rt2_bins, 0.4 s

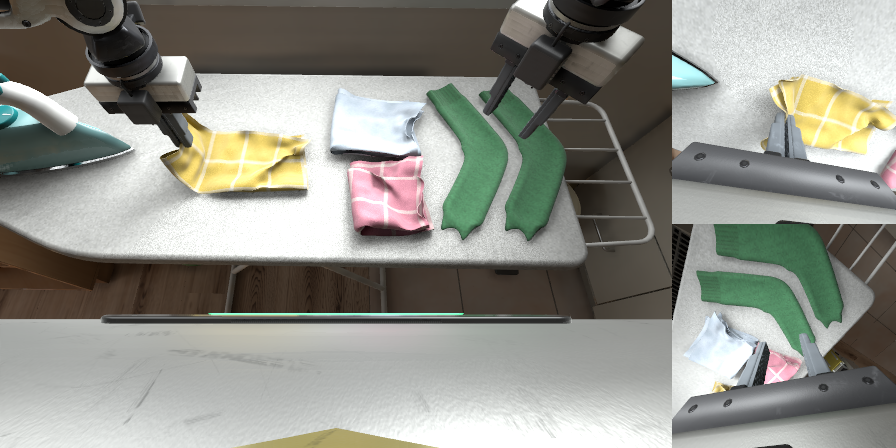R 389 -220 1012, 0 0 -100, -71 -70 0, 43. L 414 231 938, 0 -1 -100, 0 -100 1, 2. Base. Head 0 66. Camera 100 0 1324, 41 0 -91, 0 -100 0

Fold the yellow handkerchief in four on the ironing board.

0 128 128 128 128 128 128 155 128 125 131 128 128 128 254 128 128 128 128 128
